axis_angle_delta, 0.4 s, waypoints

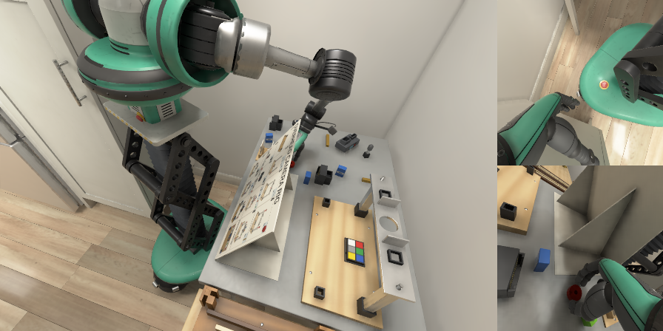R 321 -320 830, 1 0 -100, -99 16 -1, 34, tips 15 22 125, 24 71 126, 6 71 125, -10 40 66, -21 39 60. L 70 270 517, -64 5 -76, -74 23 64, 96, tips 15 12 123, 21 -106 124, 4 -106 125, -13 -107 122, -28 -104 102. Base. Camera -311 -604 1484, 54 44 -72, 65 -76 3

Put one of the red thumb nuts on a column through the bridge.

right position: 0.0 0.1 -1.2; rotation: 0.14 -0.74 0.66 0.1; gripper: 1.0; thumb: 0.0 1.1 -0.2; index: 0.0 -0.9 0.0; middle: 0.0 -0.8 0.0; ring: 0.0 0.0 0.0; little: 0.0 0.0 0.0
left position: 0.0 0.0 0.0; thumb: 0.0 0.0 0.0; index: 0.0 0.0 0.0; middle: 0.0 0.0 0.0
base: 0.0 0.0 0.0
